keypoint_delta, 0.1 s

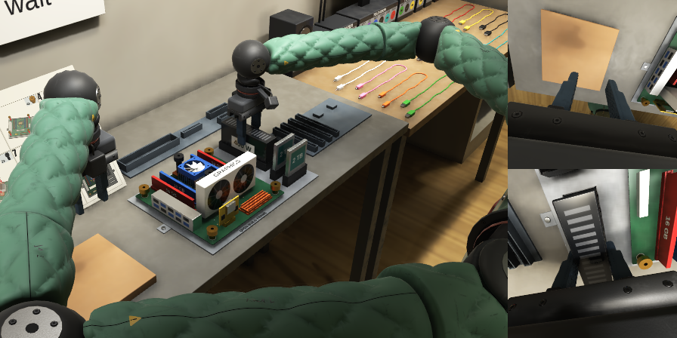R 11 758 1232, 0 100 0, -64 0 -77, 40. L -274 649 819, 1 100 0, 65 -1 76, 42. Camera 823, 2 57 82, 100 -3 0

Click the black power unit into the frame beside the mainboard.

R500503500509500512491500490 L500499500
